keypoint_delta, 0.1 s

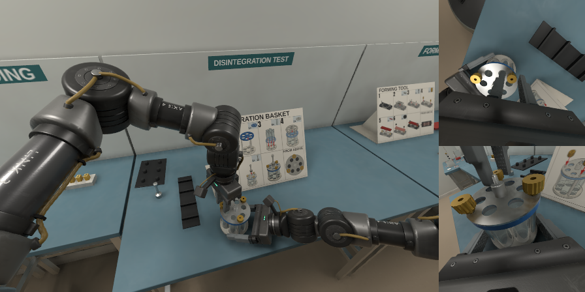R 53 569 338, -88 39 28, 30 0 95, 95. L 11 485 349, 0 100 0, -56 0 83, 28. Base. Camera 585, 0 59 80, 100 0 0

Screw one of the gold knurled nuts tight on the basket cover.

R500500500503500510497500491 L500500500513500475487500525 B500500500
